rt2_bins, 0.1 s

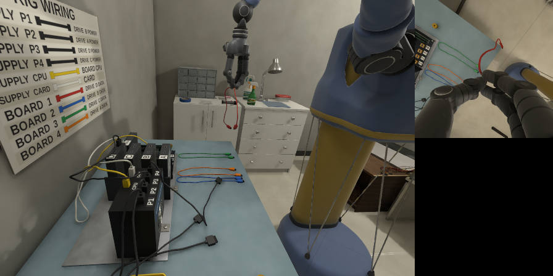R -42 -721 1125, 0 0 -100, -54 84 0, 0, tips 0 -7 177, 15 6 178, -15 4 178. Base. Camera 787 -902 1231, -91 9 -41, 7 100 7

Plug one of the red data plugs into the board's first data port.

0 123 129 128 128 128 113 254 128 128 128 128 128 128 128 128 128 128 128 128
